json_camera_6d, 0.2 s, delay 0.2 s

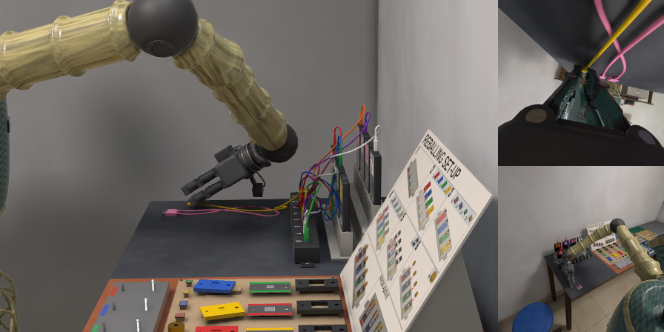R -120 59 1848, -79 47 40, -32 23 -92, 10. Base. Camera 521, -3 -97 -23
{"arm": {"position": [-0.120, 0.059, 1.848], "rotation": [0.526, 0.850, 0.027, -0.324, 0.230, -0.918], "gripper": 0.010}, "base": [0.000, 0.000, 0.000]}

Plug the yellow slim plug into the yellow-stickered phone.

{"arm": {"position": [-0.089, 0.014, 1.800], "rotation": [0.690, 0.723, -0.035, -0.289, 0.231, -0.929], "gripper": 0.000}, "base": [0.000, 0.000, 0.000]}
